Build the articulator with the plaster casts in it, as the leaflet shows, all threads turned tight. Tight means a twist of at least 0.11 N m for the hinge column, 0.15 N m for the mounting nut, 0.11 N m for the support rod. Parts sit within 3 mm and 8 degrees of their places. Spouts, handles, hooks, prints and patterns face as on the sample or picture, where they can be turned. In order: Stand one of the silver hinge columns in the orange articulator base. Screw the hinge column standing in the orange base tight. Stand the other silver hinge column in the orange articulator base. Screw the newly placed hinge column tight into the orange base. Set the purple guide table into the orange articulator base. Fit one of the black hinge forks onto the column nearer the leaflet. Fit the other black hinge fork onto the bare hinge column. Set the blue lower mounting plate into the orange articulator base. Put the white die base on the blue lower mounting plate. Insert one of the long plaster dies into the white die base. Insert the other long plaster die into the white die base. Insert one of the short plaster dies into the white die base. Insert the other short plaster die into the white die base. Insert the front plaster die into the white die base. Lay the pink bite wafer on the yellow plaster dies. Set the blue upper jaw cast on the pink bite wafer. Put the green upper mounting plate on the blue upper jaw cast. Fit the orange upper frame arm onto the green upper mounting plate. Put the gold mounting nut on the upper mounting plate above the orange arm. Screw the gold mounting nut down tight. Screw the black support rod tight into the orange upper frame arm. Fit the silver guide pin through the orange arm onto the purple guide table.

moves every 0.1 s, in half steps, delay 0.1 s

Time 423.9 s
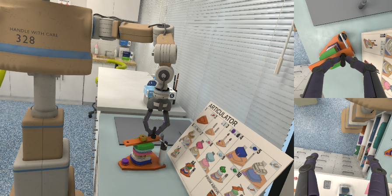C517 R362520419500600500594500533126t500426646i500574647e308451425 L522592439500600500598500520011t500514645i500486645e518501489

L496498501500418500500
L496496501500452500500
L498498502500480500500
L498496502
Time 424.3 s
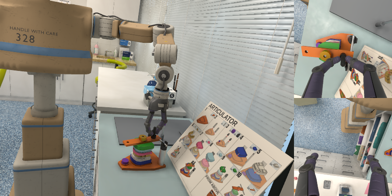C517 R362520419500600500594500533126t500426646i500574647e308450425 L522592439500600500577500564011t500514645i500486645e518501488

hold
Lt500498501i500502501
Lt500502501
hold
Lt500497499i500504498
Lt500488495i500515493
Lt500481491i500525486
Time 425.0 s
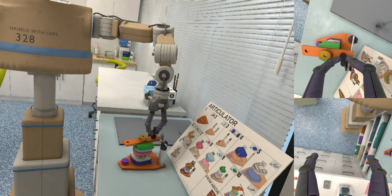C517 R362520419500600500594500533126t500426646i500574647e308450425 L522592439500600500577500564009t500514646i500488646e518501488

L497496504500506500500t500482491i500526486
L496496503500530500500t500482492i500526486
L496496501500558500500e497488492
L496496501500588500500
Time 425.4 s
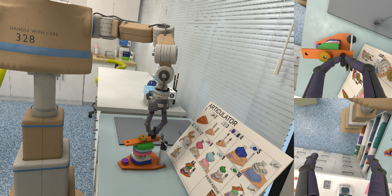C517 R362520419500600500594500533126t500426646i500574647e308450425 L522592439500600500585500553006t500511645i500489645e518501488

L496496501500610500500
L496498501500620500500
L498498502500624500500
L498496502498624500500
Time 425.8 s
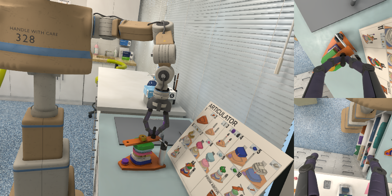C517 R362520419500600500594500533126t500426646i500574647e308451425 L522592439500600501598501480006t500511645i500489645e517498487

L498496502498622500500
L498498502498624498500e498498498
L496498501500622498500e499508496
L496496503500624498500
